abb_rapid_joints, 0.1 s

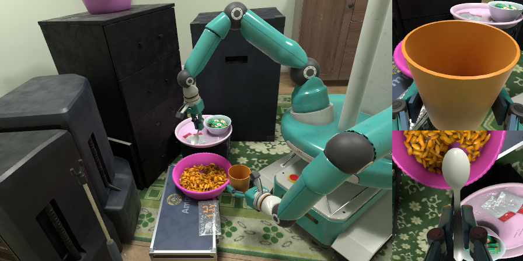R joints 32 32 101 -30 49 -32, 400 -449 384, -16 0 -99, 37 -93 -6, 9. L joints -4 88 89 86 56 6, 428 -160 268, -8 -97 -24, -100 9 0, 70. Torso joints 78. Camera 898 370 955, -43 -73 -53, -83 55 -9
T_ROB_R: MoveAbsJ [31.6,31.8,100.7,-29.5,48.6,-32.3], vmax, fine, tool0;
T_ROB_R: g_MoveTo 9.3;
T_ROB_L: MoveAbsJ [-4.4,87.5,89.1,86.4,56.0,6.1], vmax, fine, tool0;
T_ROB_L: g_MoveTo 70.4;
Set_torso [78.3];

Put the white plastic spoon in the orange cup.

T_ROB_R: MoveAbsJ [30.0,28.1,99.3,-22.7,55.4,-27.8], vmax, fine, tool0;
T_ROB_R: g_MoveTo 6.7;
T_ROB_L: g_MoveTo 67.0;
